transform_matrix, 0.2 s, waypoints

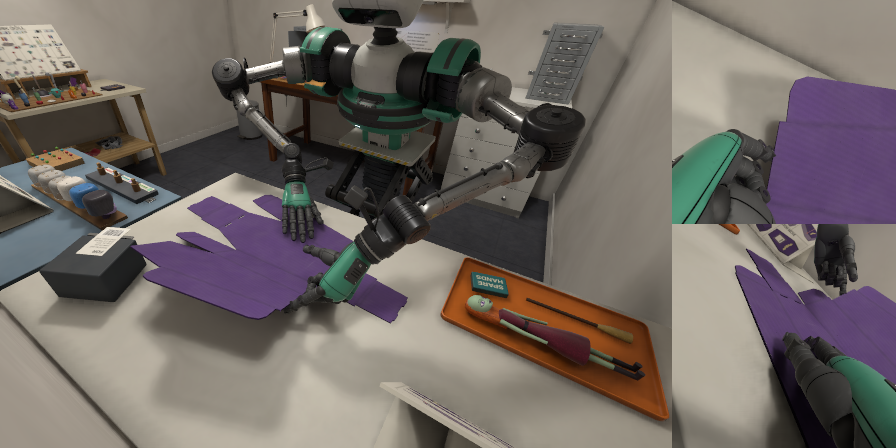R 411 -6 743, 18 19 -96, 67 69 26, 29, tips 55 104 74, 27 142 97, 4 154 101, -18 145 98, -39 121 88. L 636 183 859, 9 -86 -50, -85 -33 41, 72, tips 15 12 123, 14 -107 123, 6 -43 74, -10 -40 66, -21 -39 59. Base. Camera 917 463 1272, -66 -47 -59, -59 80 3
right matrix: -0.720 0.670 0.180 0.411 0.693 0.695 0.191 -0.006 0.003 0.263 -0.965 0.743; gripper: 0.029; thumb: 0.055 0.104 0.074; index: 0.027 0.142 0.097; middle: 0.004 0.154 0.101; ring: -0.018 0.145 0.098; little: -0.039 0.121 0.088
left matrix: 0.522 -0.848 0.092 0.636 -0.390 -0.333 -0.859 0.183 0.759 0.412 -0.504 0.859; gripper: 0.072; thumb: 0.015 0.012 0.123; index: 0.014 -0.107 0.123; middle: 0.006 -0.043 0.074; ring: -0.010 -0.040 0.066; little: -0.021 -0.039 0.059
base: 0.000 0.000 0.000

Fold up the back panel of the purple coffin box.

right matrix: -0.719 0.679 0.148 0.409 0.695 0.699 0.169 -0.008 0.011 0.224 -0.974 0.736; gripper: 0.014; index: 0.026 0.139 0.101; middle: 0.004 0.143 0.112; ring: -0.017 0.141 0.102; little: -0.040 0.123 0.085
left matrix: 0.448 -0.894 0.005 0.604 -0.470 -0.241 -0.849 0.181 0.760 0.378 -0.528 0.887; gripper: 0.071; thumb: 0.016 0.012 0.123; index: 0.015 -0.105 0.124; middle: 0.006 -0.044 0.075; ring: -0.010 -0.041 0.066
base: 0.000 0.000 -0.001
